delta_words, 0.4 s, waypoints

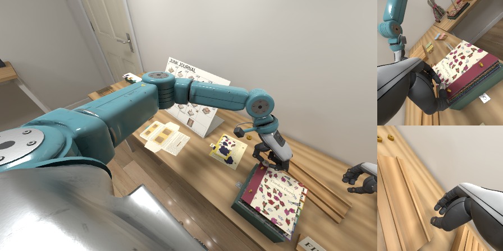R 540 459 169, 0 100 0, 44 0 90, 16, tips 15 31 124, 21 62 126, 4 63 125. L 259 414 221, 0 100 0, -76 0 65, 9, tips 18 -29 106, 18 -62 108, 6 -44 68. Base. Head 40 46. Camera 548, 0 72 70, 100 0 0

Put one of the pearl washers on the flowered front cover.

R right 0 tipaway 0 close 1t500500500m500500500 L down 4 close 2t500499499i500503499m500500500
